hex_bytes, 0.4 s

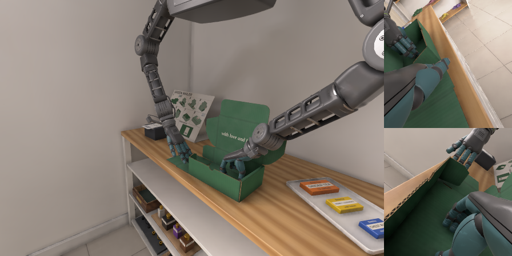R 163 388 633, -1 100 -1, -69 0 72, 42, tips 15 17 124, 24 75 125, 6 73 125, -10 41 62. L -77 378 796, -7 99 8, -70 -11 71, 27, tips 55 -104 74, 26 -142 99, 4 -151 106, -18 -145 98. Base. Camera 1185, 1 29 96, 100 -3 0

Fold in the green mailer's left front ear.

800800800800800800B6A8008008007FF80C80080080E7FF80080080E6706D37CA8017DB986B6380080080080080080080080080080F8017FC800800800
